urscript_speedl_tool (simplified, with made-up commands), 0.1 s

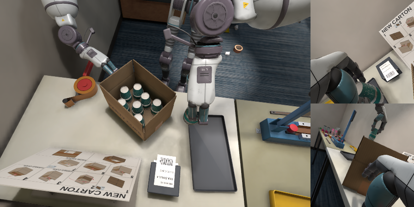R -195 707 522, 41 89 -18, 62 -42 -67, 110, tips 22 -7 153, 30 123 155, 6 124 154. L 138 464 223, 16 99 -4, 7 3 100, 38, tips 21 -29 153, 30 -86 154, 6 -87 154. Base. Camera 784, 3 89 45, 100 -3 0

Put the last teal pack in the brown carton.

right: speedl(in_tool([0.000, 0.000, 0.000, 0.00, 0.00, 0.00]), a=5)
right: rq_move(18)
right: set_thumb([0.000, 0.000, 0.000])
right: set_index([0.000, 0.000, 0.000])
right: set_middle([0.000, 0.000, 0.000])
left: speedl(in_tool([0.202, 0.069, -0.030, 0.12, 0.00, 0.87]), a=5)
left: rq_move(206)
left: set_thumb([0.000, 0.000, 0.000])
left: set_index([0.000, 0.000, 0.000])
left: set_middle([0.000, 0.000, 0.000])
set_base([0.000, 0.000, 0.00])
